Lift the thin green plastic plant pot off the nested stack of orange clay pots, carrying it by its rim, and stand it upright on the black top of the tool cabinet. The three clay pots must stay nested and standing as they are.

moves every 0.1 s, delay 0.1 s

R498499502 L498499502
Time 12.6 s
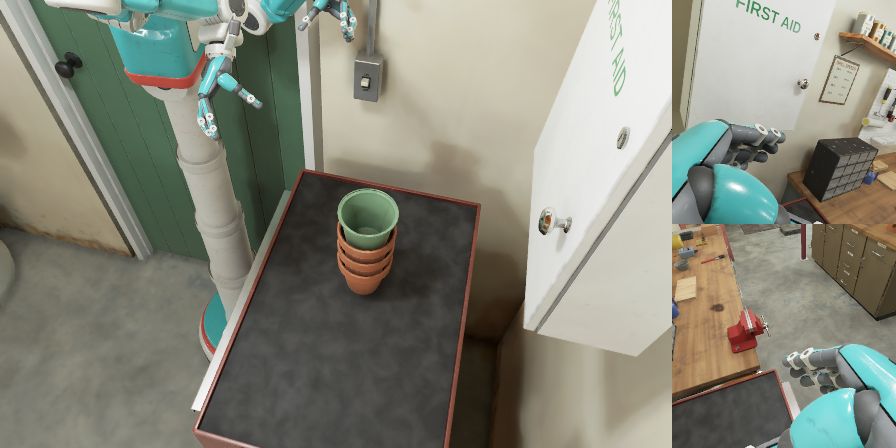C553 R464632394558560445421526445063t510492581i514569582m503570583r492570580l481569568e427579397 L495625441468528409408514537063t510508581i514431582m503430583r492430580l481431568e458655505

R498502502 L498502502
R499509502e502509501 L499509502e504507504
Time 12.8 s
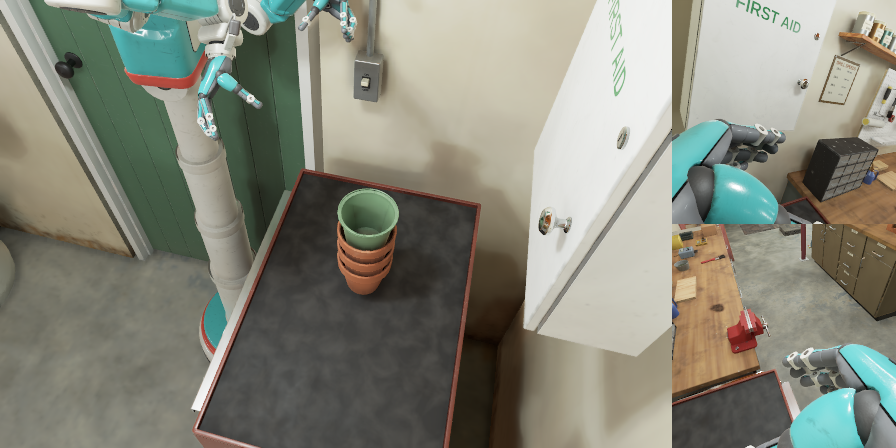C553 R464632394558560446421526445063t510492581i514569582m503570583r492570580l481569568e427579397 L495625441468528409408514537063t510508581i514431582m503430583r492430580l481431568e458655505

R499517501e502517501 L499518502e506516507
R499523502e503522501 L499524502e505521507
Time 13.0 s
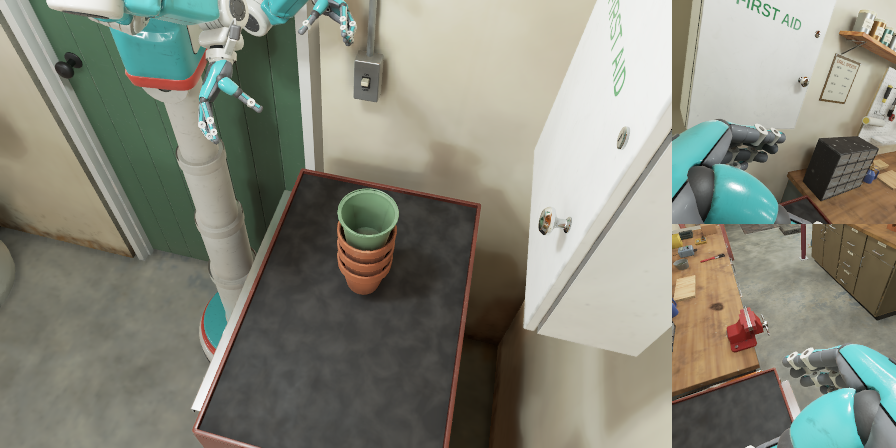C553 R464635394558561446421527445063t510492581i514569582m503570583r492570580l481569568e428580397 L495628441468528409408514537063t510508581i514431582m503430583r492430580l481431568e458656506

R499525502e505522501 L499525502e503521506
R498524502e504522501 L498523501e503520505
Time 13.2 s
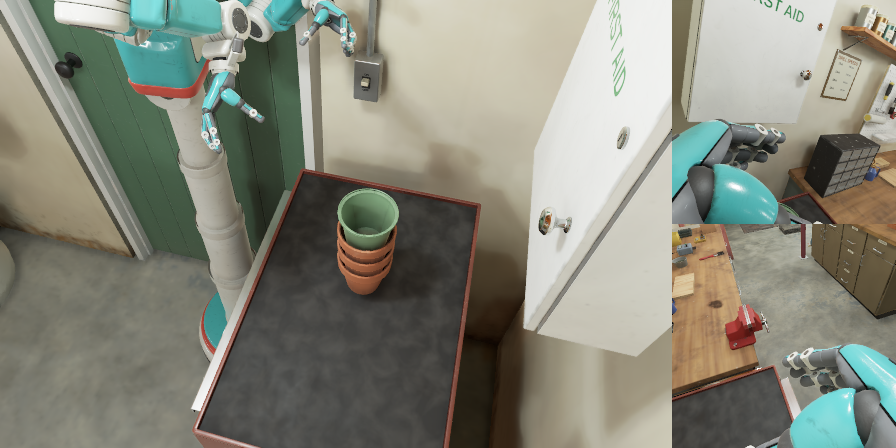C553 R464640395558561446421527445063t510492581i514569582m503570583r492570580l481569568e428585397 L495634441468528409408514537063t510508581i514431582m503430583r492430580l481431568e459661507

R498519501e500520501 L498518501e505518504
R498510501e497515501 L498510502e507513502
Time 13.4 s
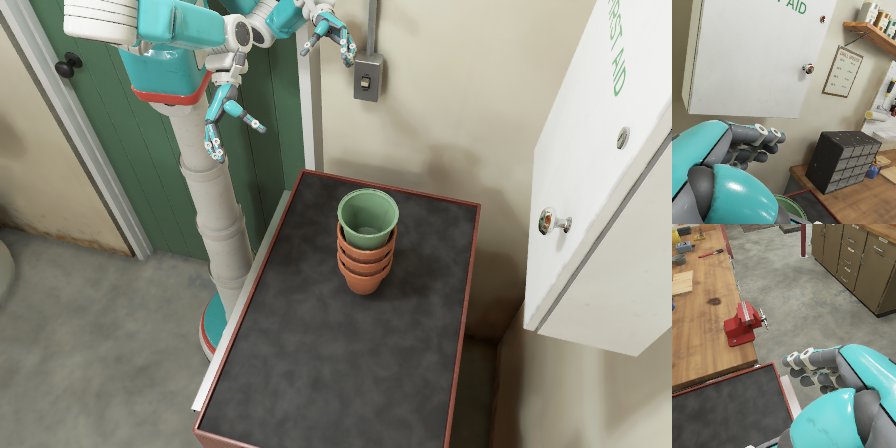C553 R464645395558561446421526445063t510492581i514569582m503570583r492570580l481569568e429590397 L495639441468528409408514537063t510508581i514431582m503430583r492430580l481431568e460665509

Le505505501
hold
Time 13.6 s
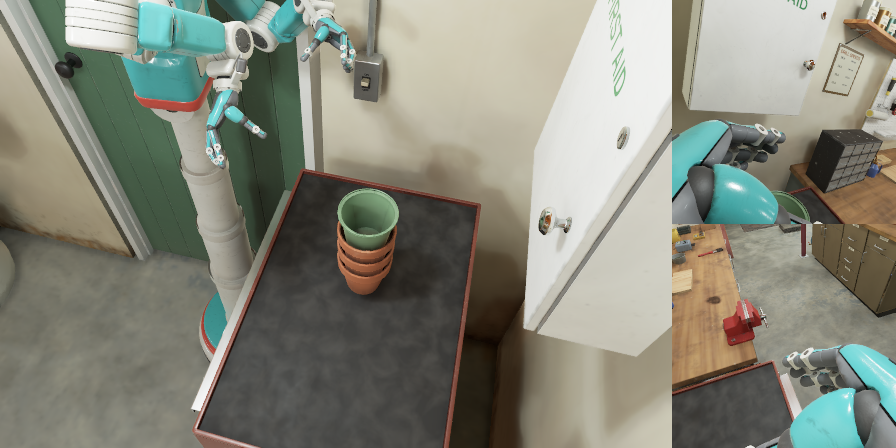C553 R464647394558561446421527445063t510492581i514569582m503570583r492570580l481569568e428593398 L495640441468528409408514537063t510508581i514431582m503430583r492430580l481431568e461668509

hold
hold
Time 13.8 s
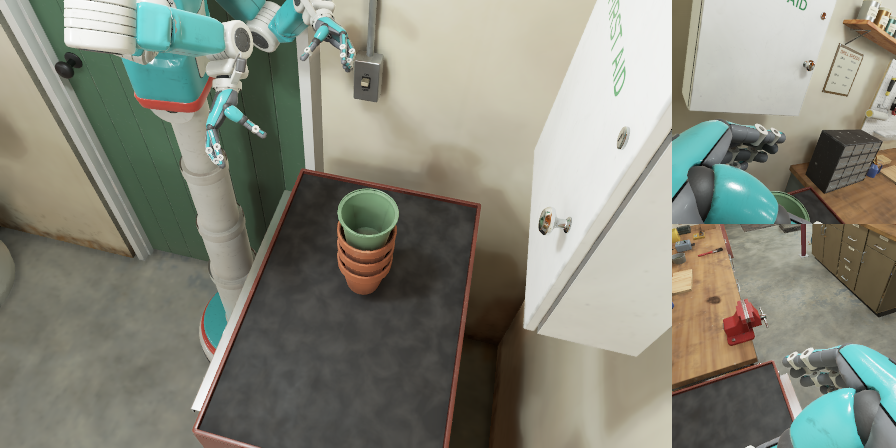C553 R464647394558560446421527445063t510492581i514569582m503570583r492570580l481569568e427593398 L495640441468528409408514537063t510508581i514431582m503430583r492430580l481431568e461668510

R499500502t500501500i500499500m500499500r500499500l500499500
R500502502504503498500t500512501i500488501m500488500r500488500l500491504
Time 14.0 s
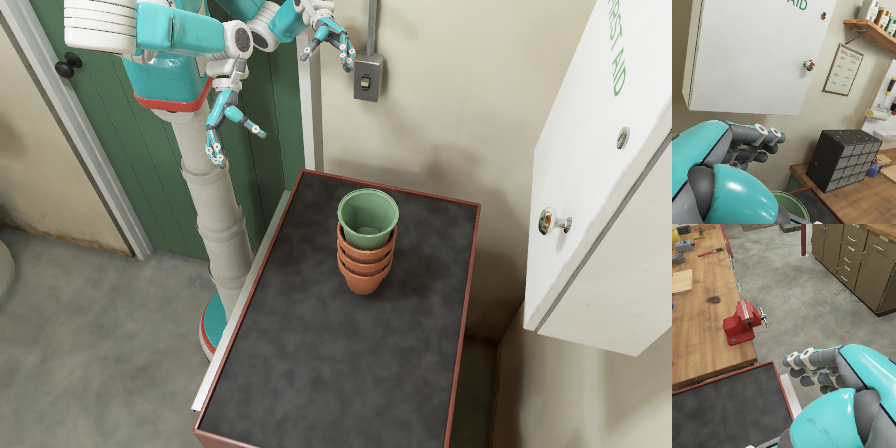C553 R464647394558561446421527445063t510492581i514569582m503570583r492570580l481569568e427593398 L495640441468528409408514537063t510508581i514431582m503430583r492430580l481431568e461668510

R501503502509507495500t500514501i500487501
R503505503514511493500t500512500i500488500m500488500r500489500l500492503
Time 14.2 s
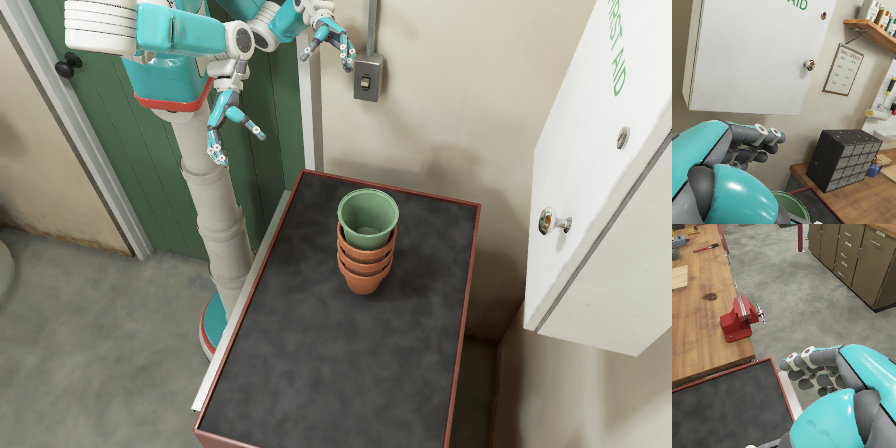C553 R465647395558562446420530448054t510499582i514562583m503563583r492563581l481564570e427594397 L495640441468528409408514537063t510508581i514431582m503430583r492430580l481431568e461668510

R505506504519514492500t500504500i500499500m500499500l500495501
R507507505522516490500t501520497i500490499m500494499r500495500l500495501
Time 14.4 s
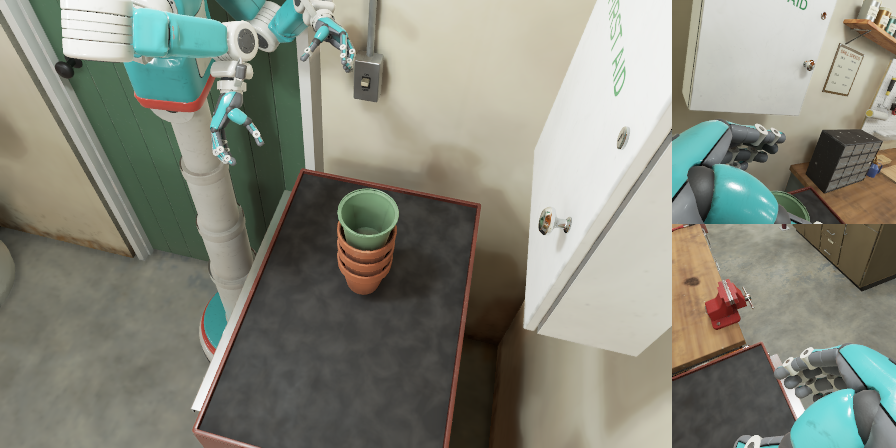C553 R466649395556565448418540460040t510506582i514555583m503557583r492557580l481559572e426595396 L495640441468528409408514537063t510508581i514431582m503430583r492430580l481431568e461668510

R509507505524517489500t500508499i500497499m500498499
R509507505525517490500t502524493i500487498m500491499
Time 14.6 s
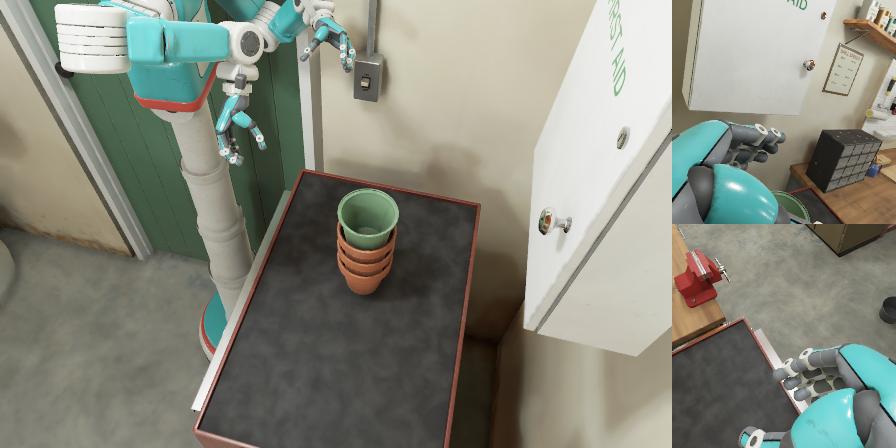C553 R468650396555569453417551477029t510515582i514552583m503555582r492554580l481556572e425598394 L495640441468528410408514537063t510508581i514431582m503430583r492430580l481431568e461668510

R509507505525518490500t500492501i500503500m500499501
R509507505525518491500
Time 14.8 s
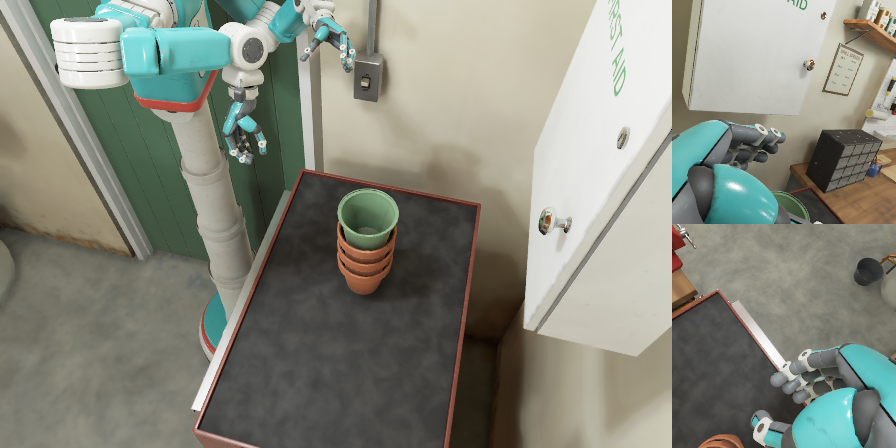C553 R470652397555573459419559498015t511524579i514547582m503551582r492553580l481555572e423601392 L495640441468528409408514537063t510508581i514431582m503430583r492430580l481431568e461668510

R509508505525518491500i500506501
R508508505525518492500
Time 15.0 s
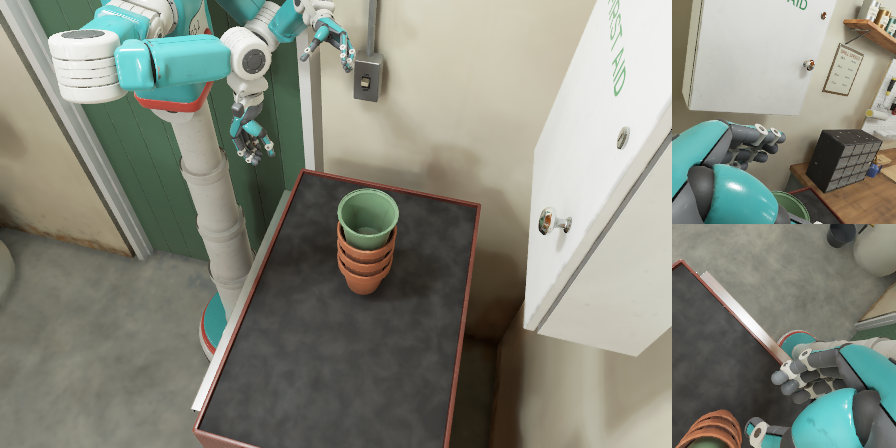C553 R472654398554577466425562520030t510513582i514552583m503553583r492553580l481555572e422605390 L495640441468528409408514537063t510508581i514431582m503430583r492430580l481431568e461668510

R508508504525518493500
R508508504526518493500
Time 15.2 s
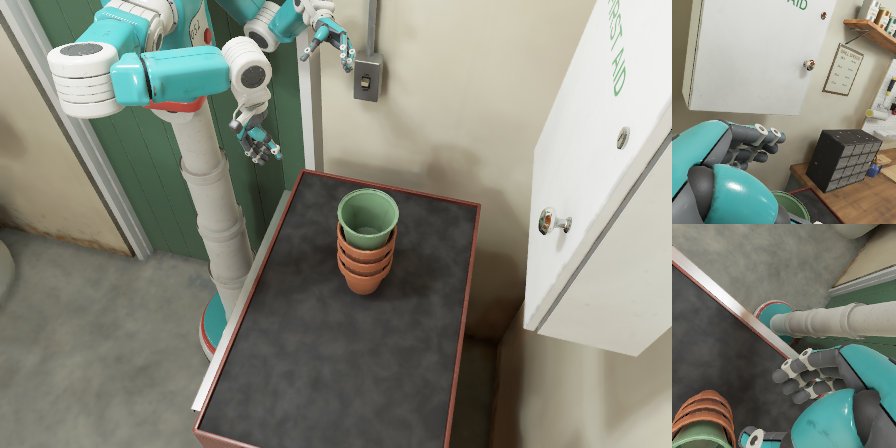C553 R474656399555579473432561541033t510510582i514553583m503553583r492553580l481555572e421609388 L495640441468528409408514537063t510508581i514431582m503430583r492430580l481431568e461668510

R508509504526518493500
R507508504525519493500
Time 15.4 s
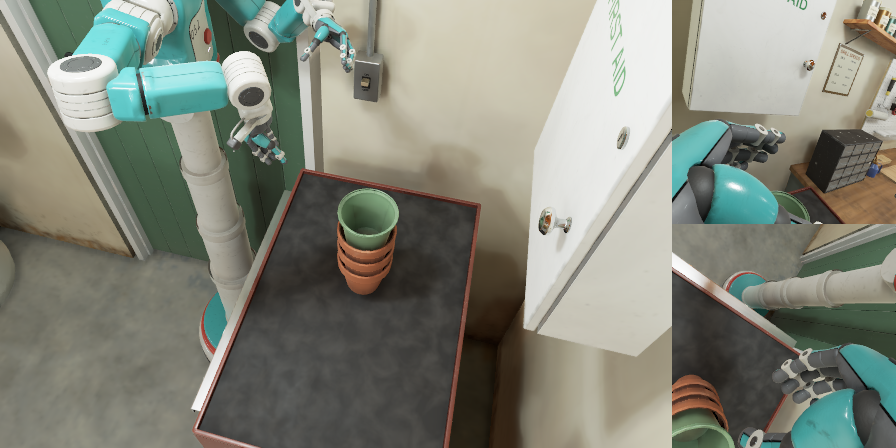C553 R477658399556581481442554561034t510509582i514553583m503553583r492553580l481555572e419613387 L495640441468528409408514537063t510508581i514431582m503430583r492430580l481431568e461668510

R507508504525519493500
R508508504525519494500
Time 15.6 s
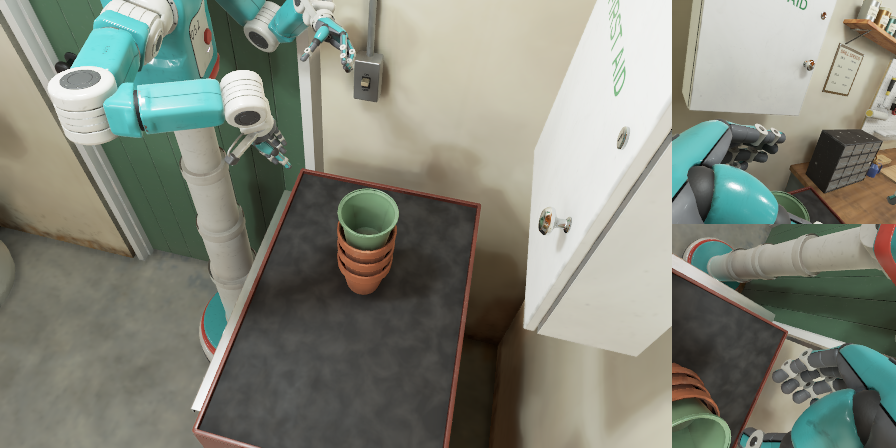C553 R479660400557581488454544577034t510509582i514553583m503553583r492553580l481555572e418617386 L495640441468528410408514537063t510508581i514431582m503430583r492430580l481431568e461668510

R508507504524519494500
R508506505523520494500
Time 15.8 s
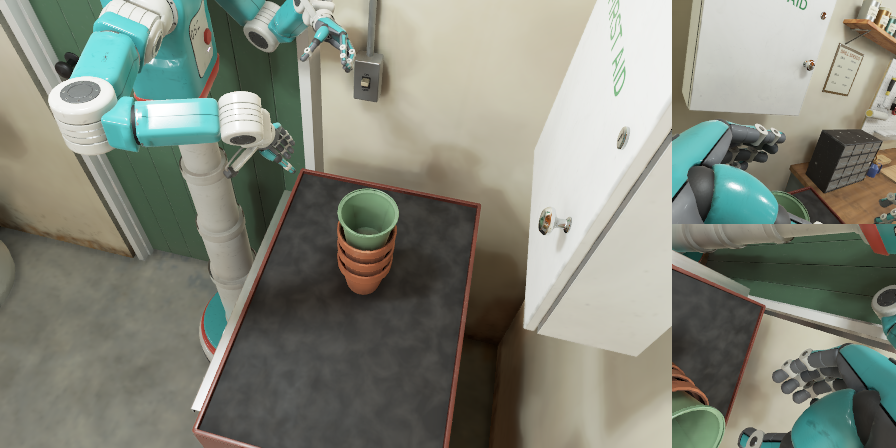C553 R481662401560580495467530590034t510509582i514553583m503553583r492553580l481555572e417622385 L495640441468528410408514537063t510508581i514431582m503430583r492430580l481431568e461668510

R507506506523521494500
R507505505522521494500
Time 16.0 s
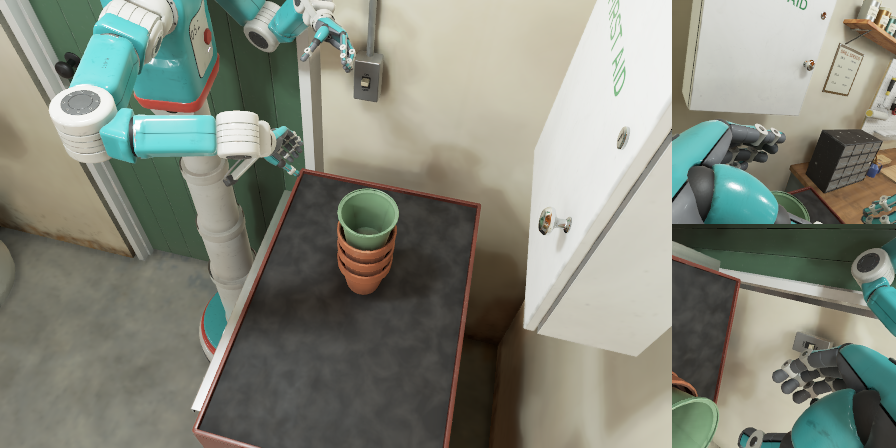C553 R483663401563578499482515597034t510509582i514553583m503553583r492553580l481555572e415625385 L495640441468528409408514537063t510508581i514431582m503430583r492430580l481431568e461668510

R507505505521521495500
R506505505520522496500
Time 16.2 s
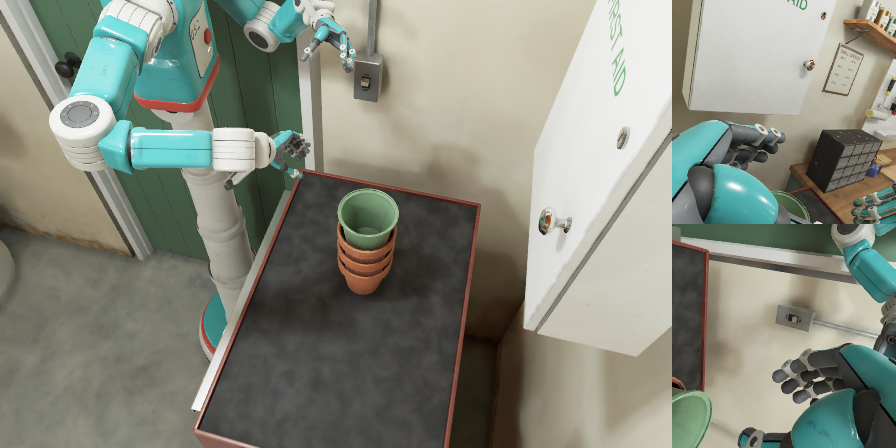C553 R486664402566575502498499600034t510509582i514553583m503553583r492553580l481555572e413630385 L495640441468528409408514537063t510508581i514431582m503430583r492430580l481431568e461668510

R506505505520522496500
R505505505519522497500
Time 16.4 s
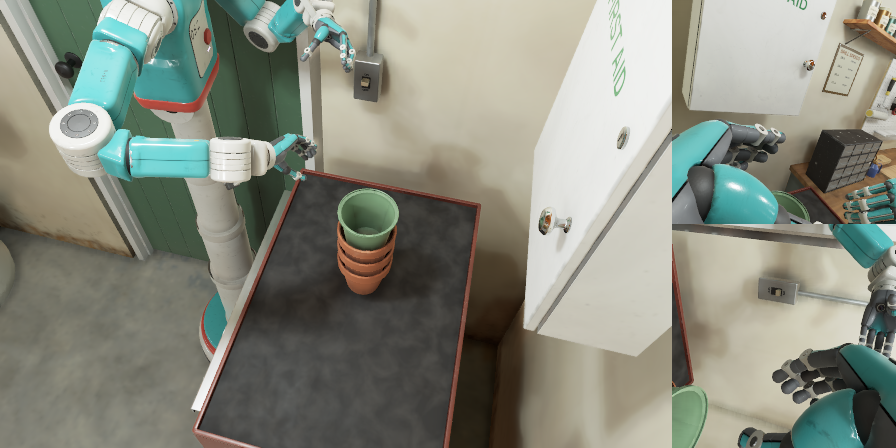C553 R487666403568573502514484598034t510509582i514553583m503553583r492553580l481555572e412634386 L495640441468528410408514537063t510508581i514431582m503430583r492430580l481431568e461668510

R505505505519521498500
R504505505518521498500
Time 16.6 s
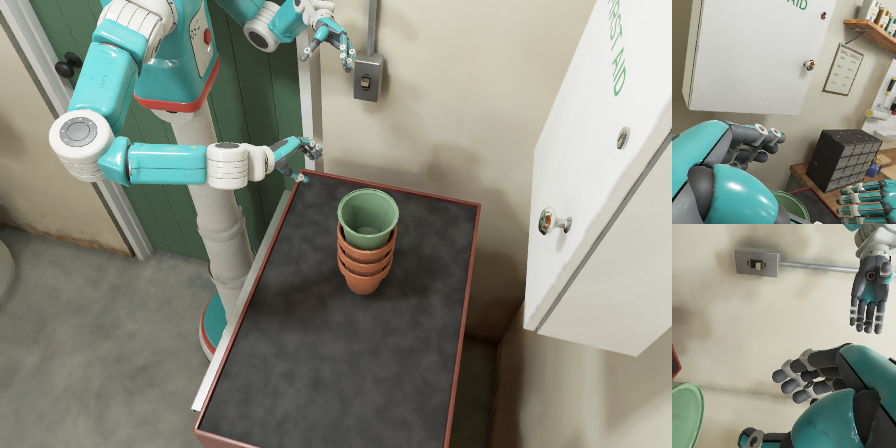C553 R489667403569572501529471591034t510509582i514553583m503553583r492553580l481555572e410637387 L495640441468528409408514537063t510508581i514431582m503430583r492430580l481431568e461668510

R504505505518521498500
R504505505518521499500
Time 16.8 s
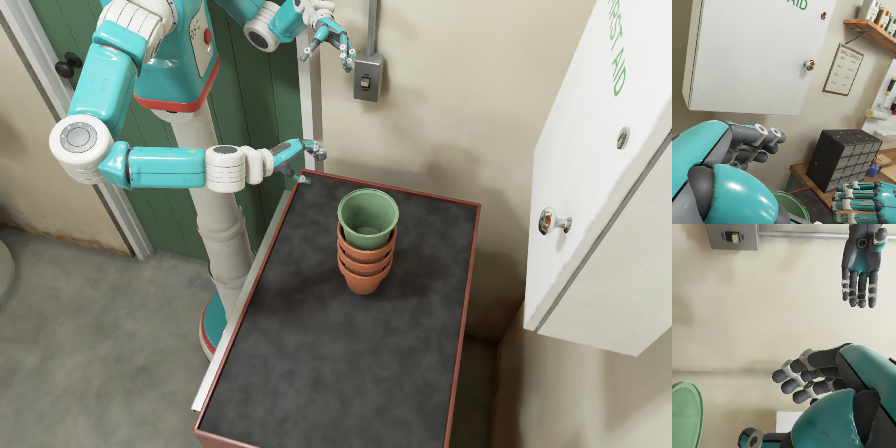C553 R490668404570571500542459581034t510509582i514553583m503553583r492553580l481555572e408640388 L495640441468528409408514537063t510508581i514431582m503430583r492430580l481431568e461668510

R504505505517521499500
R504505504517521499500
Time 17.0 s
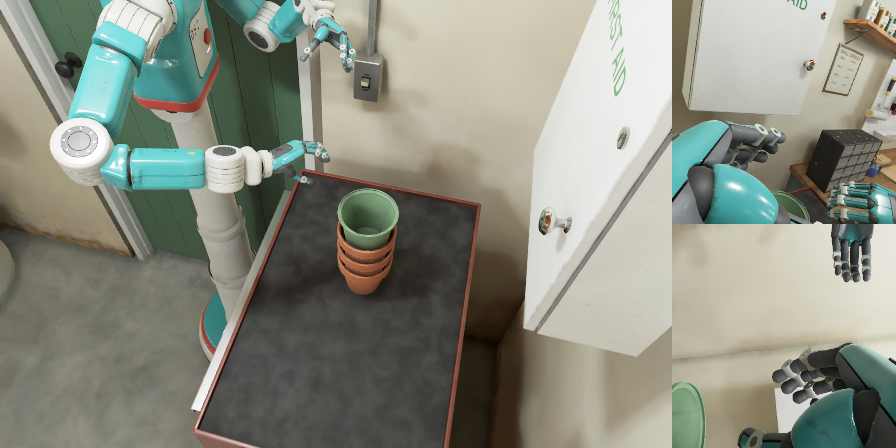C553 R492670405571571499553448567034t510509582i514553583m503553583r492553580l481555572e407642388 L495640441468528409408514537063t510508581i514431582m503430583r492430580l481431568e461668510

R505504504517520499500
R505503504517520499500
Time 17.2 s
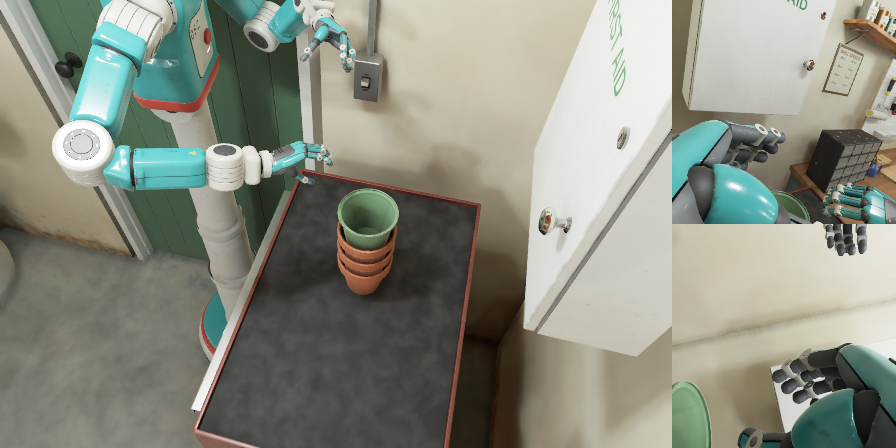C553 R493671405571571497562441552034t510509582i514553583m503553583r492553580l481555572e407644389 L495640441468528409408514537063t510508581i514431582m503430583r492430580l481431568e461668510

R505503504517520500500
R506502503517520500500
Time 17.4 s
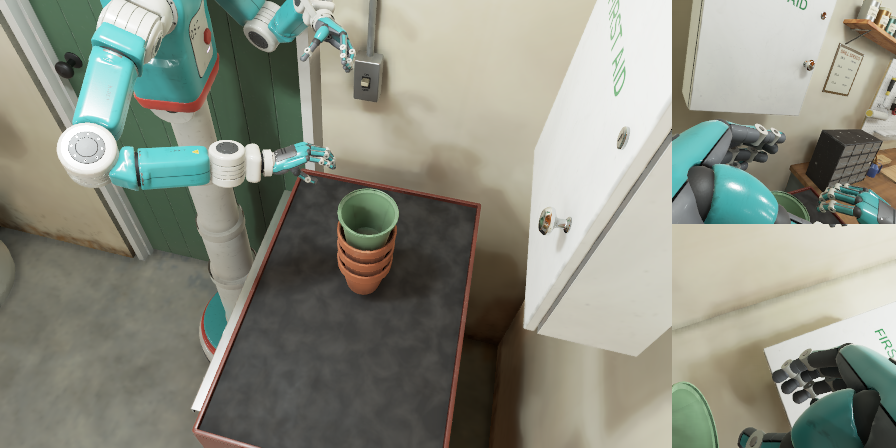C553 R494672406570571496568435534034t510509582i514553583m503553583r492553580l481555572e407645389 L495640441468528409408514537063t510508581i514431582m503430583r492430580l481431568e461668510

R507502502517520500500
R507502501517519501500
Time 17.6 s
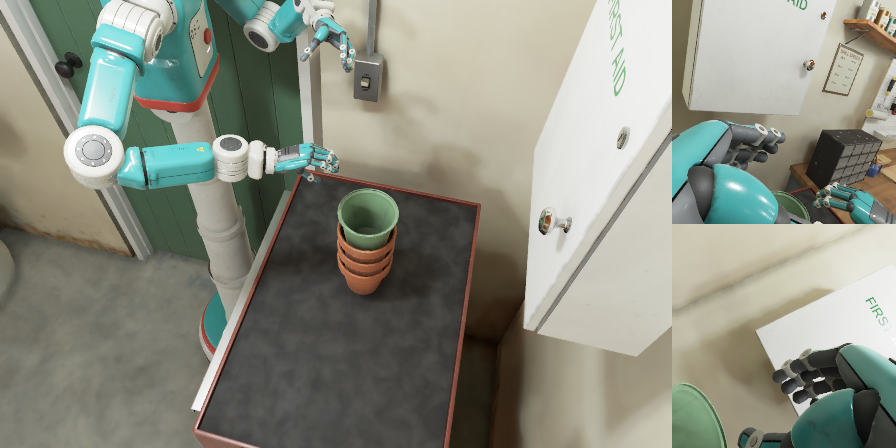C553 R496672406569572494572432516034t510509582i514553583m503553583r492553580l481555572e409647390 L495640441468528409408514537063t510508581i514431582m503430583r492430580l481431568e461668510

R507502502516518503500
R507502501516518504500
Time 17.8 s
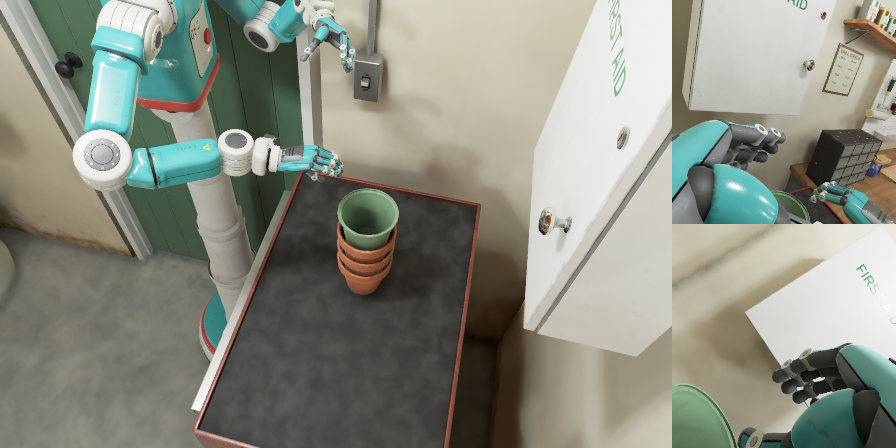C553 R498673406568573494573432497034t510509582i514553583m503553583r492553580l481555572e411650391 L495640441468528409408514537063t510508581i514431582m503430583r492430580l481431568e461668510

R507503501516518505500
R506503503514516506500
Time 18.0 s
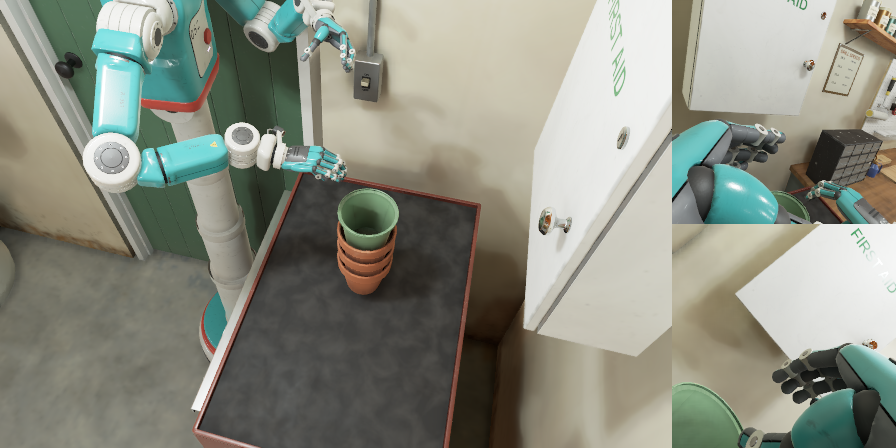C553 R500674406564576494574436479034t510509582i514553583m503553583r492553580l481555572e413652392 L495640441468528409408514537063t510508581i514431582m503430583r492430580l481431568e461668510

R505503504513513506500
R504502505510510506500
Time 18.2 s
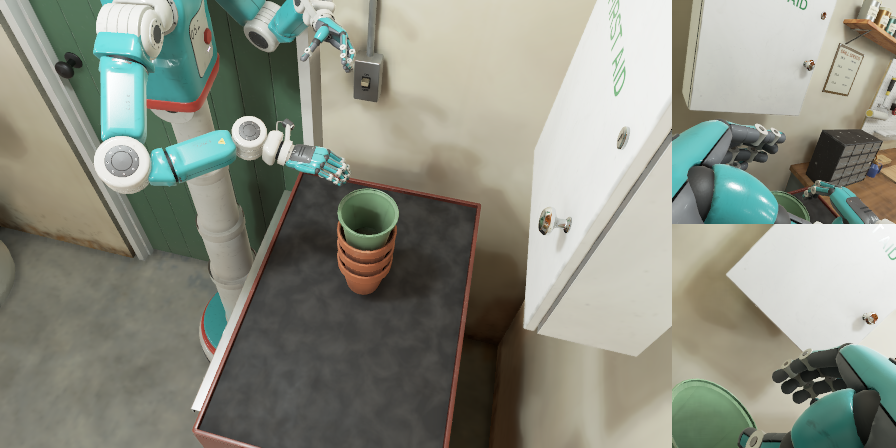C553 R501675406560580495574442465034t510509582i514553583m503553583r492553580l481555572e416655393 L495640441468528409408514537063t510508581i514431582m503430583r492430580l481431568e461668510

R503502504507507505500
R501501503504504503500
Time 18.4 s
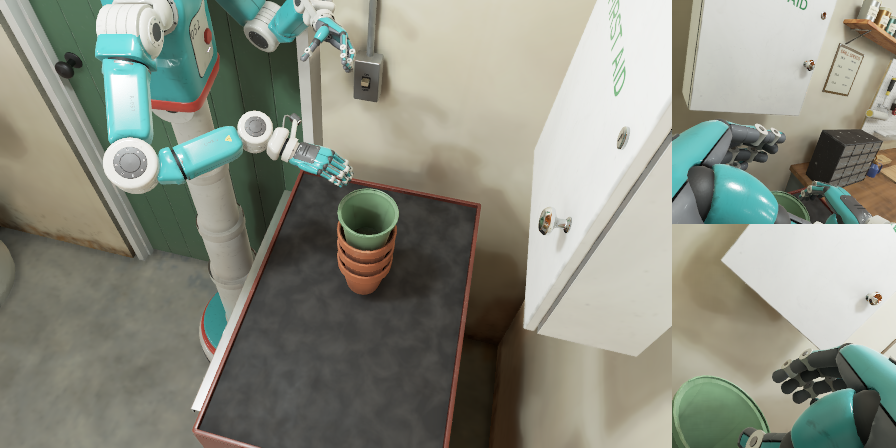C553 R502675407556583497574448456034t510509582i514553583m503553583r492553580l481555572e419657395 L495640441468528409408514537063t510508581i514431582m503430583r492430580l481431568e461668510

hold
hold
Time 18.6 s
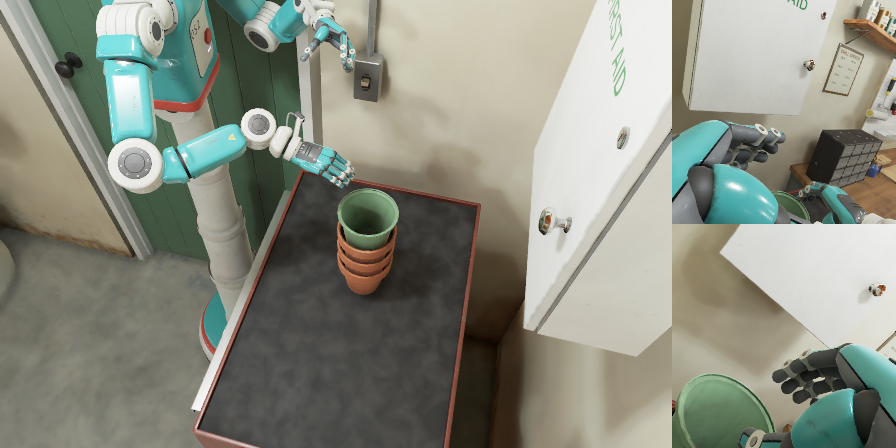C553 R503676407555584498573451453034t510509582i514553583m503553583r492553580l481555572e420658395 L495640441468528409408514537063t510508581i514431582m503430583r492430580l481431568e461668510

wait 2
R498498502
R497498503
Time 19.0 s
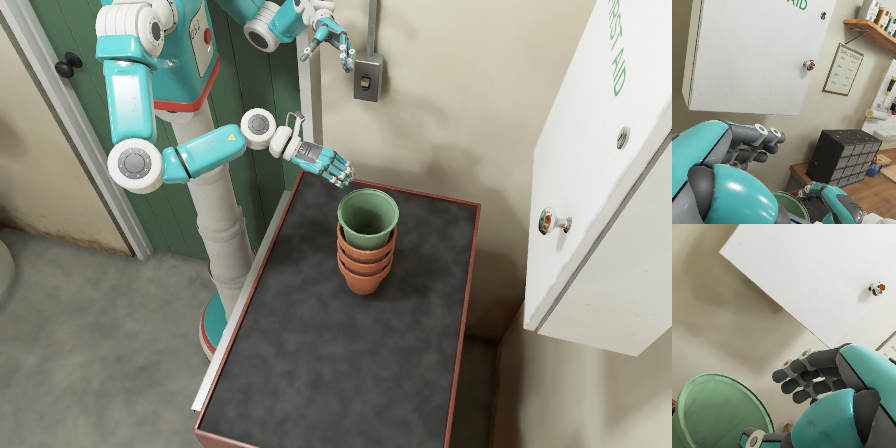C553 R502676407555584498573451453034t510509582i514553583m503553583r492553580l481555572e420658395 L495640441468528409408514537063t510508581i514431582m503430583r492430580l481431568e461668510

hold
hold
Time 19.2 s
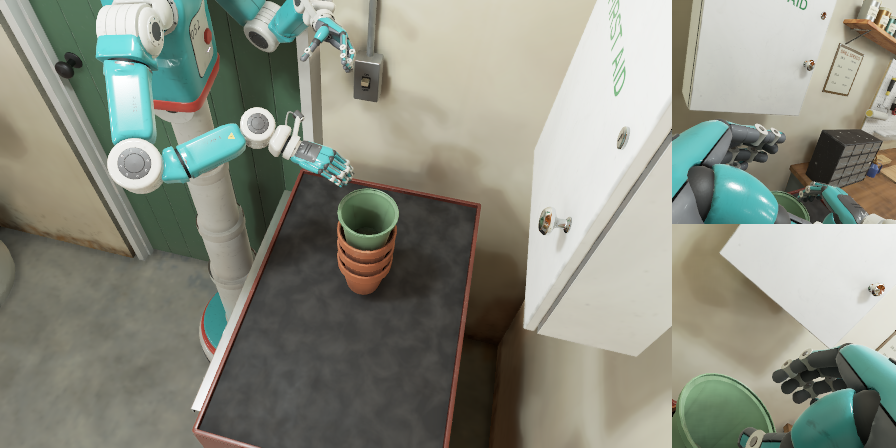C553 R502676408555584498573451453034t510509582i514553583m503553583r492553580l481555572e420658395 L495640441468528409408514537063t510508581i514431582m503430583r492430580l481431568e461668510

hold
R502506502
R505513503
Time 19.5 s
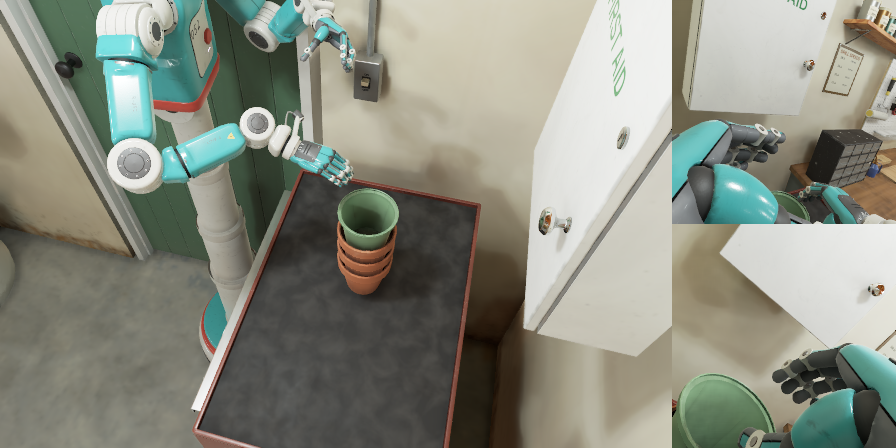C553 R502676408555584498573451453034t510509582i514553583m503553583r492553580l481555572e420658395 L495640441468528409408514537063t510508581i514431582m503430583r492430580l481431568e461668510

R508521504
R509525504
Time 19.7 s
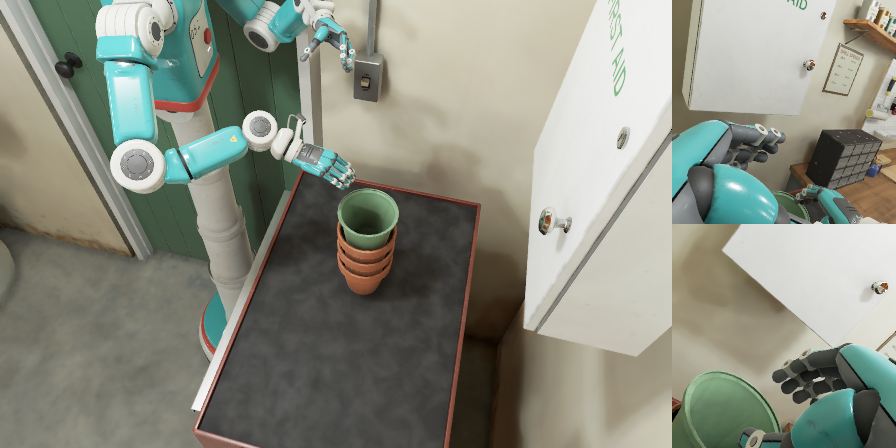C553 R503678408555584498573451453034t510509582i514553583m503553583r492553580l481555572e421660397 L495640441468528409408514537063t510508581i514431582m503430583r492430580l481431568e461668510

R507526504
R504525503
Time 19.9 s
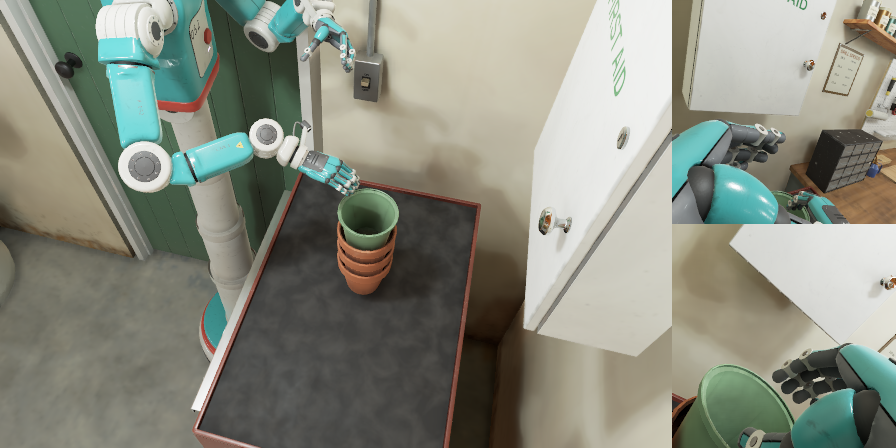C553 R506684409555584498573451453034t510509582i514553583m503553583r492553580l481555572e422663400 L495640441468528409408514537063t510508581i514431582m503430583r492430580l481431568e461668510

R502522502500499500500
R500518502t500506500i500495500m500494500r500495500l500496500
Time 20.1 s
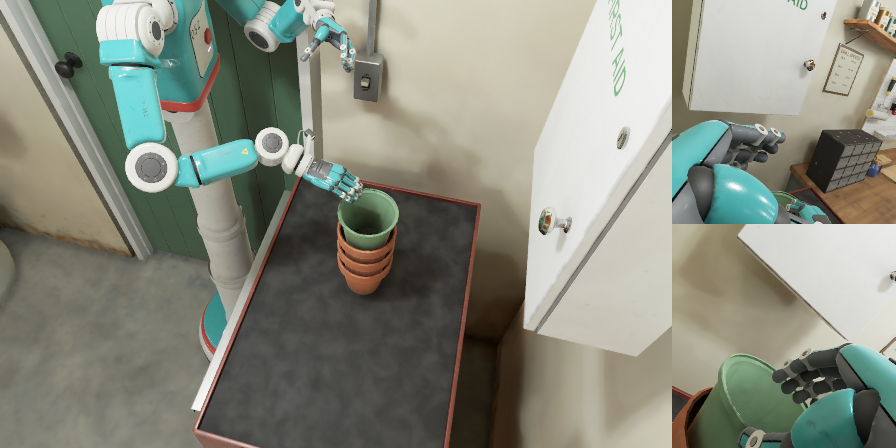C553 R507689409555584498573451453034t510509582i514553583m503553583r492553580l481555572e422666402 L495640441468528409408514537063t510508581i514431582m503430583r492430580l481431568e461668510

R499513502
R499508502t500506500i500494500m500494500r500495500
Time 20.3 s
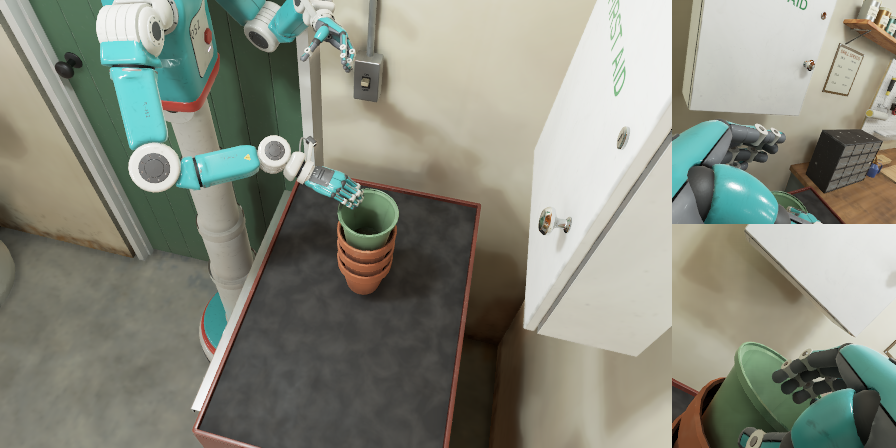C553 R507693409555584498574451454031t510510582i514552583m503552583r492552580l481554572e423667404 L495640441468528409408514537063t510508581i514431582m503430583r492430580l481431568e461668510

R499504501t500505500i500494500m500494500r500495500l500496500
Rt500505500i500494500m500494500r500495500
